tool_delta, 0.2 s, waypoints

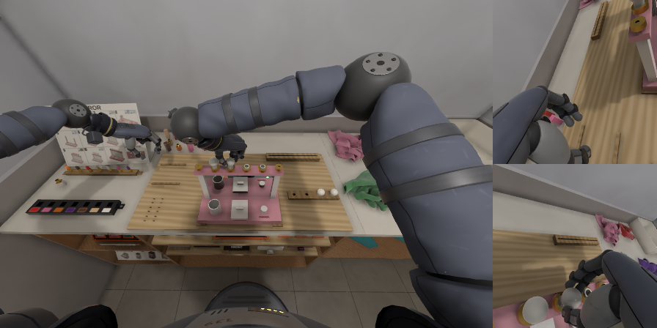R -54 387 364, 0 100 0, 68 0 74, 21, tips 13 28 124, 24 64 125, 6 66 126, -10 43 55, -22 42 51. L -356 422 434, 0 100 1, -77 0 -64, 35, tips 16 -22 124, 23 -72 125, 6 -72 125, -10 -40 66, -21 -39 59. Base. Head 0 48. Camera 1455, 0 74 67, 100 0 0

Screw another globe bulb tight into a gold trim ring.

R499500500500500505486t502513497i499495499m499495498r499499501l501498501 L500500500500500500499t500500500i500500500m500501500r500500499l500500500 B500500500
